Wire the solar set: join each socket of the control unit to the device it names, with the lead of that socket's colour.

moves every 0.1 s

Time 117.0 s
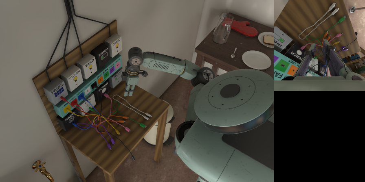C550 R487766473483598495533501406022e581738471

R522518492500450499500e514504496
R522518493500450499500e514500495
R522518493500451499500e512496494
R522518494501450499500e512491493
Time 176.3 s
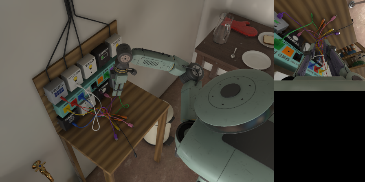C550 R471755463480598493536501407025e565733473

R498530457500454499500e487518506
R497529458500454499500e482517506
R497531457500453499500e481511504
R498529458500454499500e478512504
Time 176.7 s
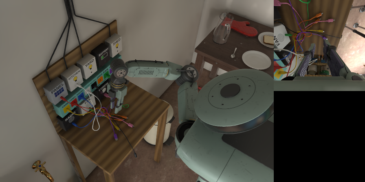C550 R470768445489598483586501448025e560738475

R498529459499455500500e474520505
R498531459499454500500e470517503
R497534461500456500500e471508500
R494541472501465500500e475511500
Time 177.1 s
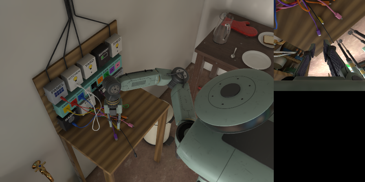C550 R470779430500598480600500502025e548744476

R491548486500476500500e480521501
R492546504499488500500e493524502
R495536517
R500521523
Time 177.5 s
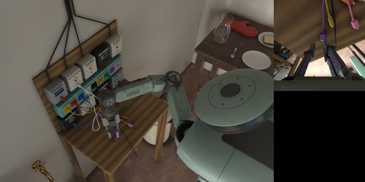C550 R467798428507598481595500532025e544752476

R503509521
R504503513501500500500
hold
hold
